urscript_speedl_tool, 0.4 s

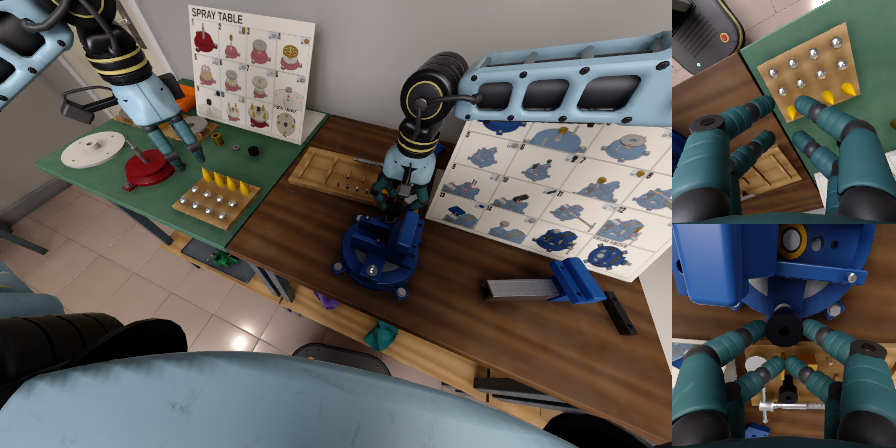R 126 362 303, 0 100 0, -95 0 30, 28, tips 19 -22 131, 19 22 131, -19 8 128, -19 -7 128. L -277 273 335, 0 100 0, -66 0 75, 16, tips 19 17 131, 19 -16 131, -19 -16 131, -19 16 131. Base. Camera 454, 0 83 56, 100 0 0

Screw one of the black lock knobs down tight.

speedl(in_tool([0.014, 0.035, 0.000, -0.01, 0.00, -1.96]), a=5) # right
rq_move(187) # right
set_thumb([0.000, 0.000, 0.001]) # right
set_index([0.000, 0.001, -0.001]) # right
set_middle([0.000, 0.025, 0.007]) # right
set_ring([0.000, -0.027, 0.007]) # right
speedl(in_tool([0.000, 0.000, 0.000, 0.00, 0.00, 0.00]), a=5) # left
rq_move(218) # left
set_thumb([0.000, 0.000, 0.000]) # left
set_index([0.000, 0.000, 0.000]) # left
set_middle([0.000, 0.000, 0.000]) # left
set_ring([0.000, 0.000, 0.000]) # left
set_base([0.000, 0.000, 0.000])
